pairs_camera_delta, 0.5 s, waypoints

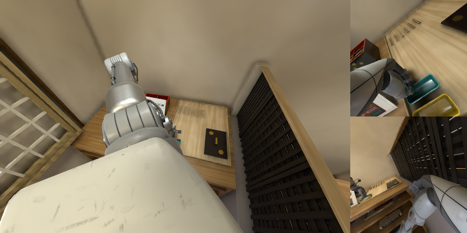R 151 568 353, -37 -23 90, 85 -47 23, 104, tips 9 -10 133, 25 112 135, 6 113 135, -11 113 131. L -27 152 848, -5 82 57, -23 54 -81, 0, tips 17 -42 135, 25 -56 134, 6 -56 133, -11 -43 71. Base. Head 64 48. Camera 766, 0 -66 -75

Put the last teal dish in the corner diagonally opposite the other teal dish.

R: position x=+0 y=+0 z=+0 rotation rx=+0.0 ry=-0.6 rz=+0.0 thumb thumb_x=+0 thumb_y=+0 thumb_z=+0 middle middle_x=+0 middle_y=+0 middle_z=+0 | L: position x=+0 y=-13 z=-14 grip=+1 thumb thumb_x=+2 thumb_y=-12 thumb_z=-5 index index_x=-1 index_y=+6 index_z=-3 middle middle_x=+0 middle_y=+6 middle_z=-3 ring ring_x=-1 ring_y=+0 ring_z=+0 | base forward=+0 left=+0 turn_left=+0.0
